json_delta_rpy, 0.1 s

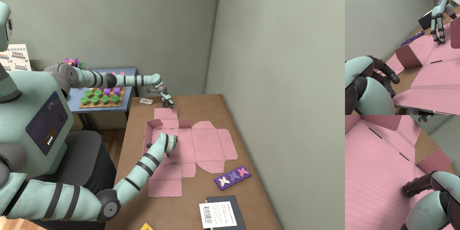R 500 94 13, 3 3 -100, 39 92 4, 81, tips 13 -11 102, 18 89 104, 3 89 105. L 500 371 42, 7 -44 -90, -66 66 -37, 28, tips 14 -12 90, 13 -69 91, 5 -37 62. Base. Camera 477 -420 725, 4 73 -68, 100 -7 -1

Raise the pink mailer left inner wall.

{"right": {"grip": 0.90}, "left": {"position": {"x": -0.6, "y": -4.7, "z": 5.7}}}
